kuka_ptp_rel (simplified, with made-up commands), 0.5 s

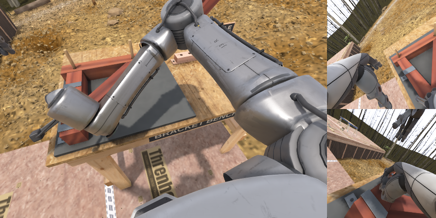R joints 94 25 -98 124 24 -79 117, 523 161 78, 25 19 -95, 89 34 31, 0, tips 24 66 97, 24 60 111, 5 44 68, -11 41 63. L joints 70 67 -40 125 69 -97 68, 610 236 256, 0 0 -100, -100 0 0, 104, tips 9 10 133, 25 -112 135, 7 -113 135, -11 -113 131. Torso joints 679. Base. Head -23 52. Camera 121 -29 483, 57 -25 -78, -40 -92 0

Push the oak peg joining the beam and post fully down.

R: PTP_REL {A1 7.41, A2 5.00, A3 6.76, A4 1.11, A5 11.08, A6 2.60, A7 -4.81}
R: SET_middle({middle_x 0.9, middle_y 0.7, middle_z 0.3})
R: SET_ring({ring_x 0.0, ring_y 1.0, ring_z -0.1})
L: PTP_REL {A1 0.16, A2 0.16, A3 0.18, A4 0.62, A5 0.21, A6 -0.32, A7 0.45}
